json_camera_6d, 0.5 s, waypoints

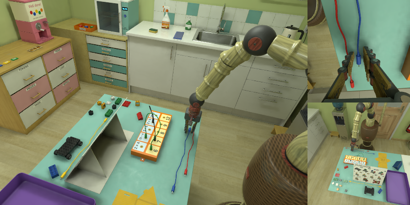R 231 176 1228, -1 69 73, -94 -25 23, 24. Base. Camera 887, 6 -80 -60
{"arm": {"position": [0.231, 0.176, 1.228], "rotation": [-0.334, 0.685, -0.647, -0.942, -0.247, 0.226], "gripper": 0.024}, "base": [0.000, 0.000, 0.000]}

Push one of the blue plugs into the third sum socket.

{"arm": {"position": [0.231, 0.178, 1.229], "rotation": [-0.333, 0.688, -0.644, -0.943, -0.241, 0.230], "gripper": 0.000}, "base": [0.000, 0.000, 0.000]}
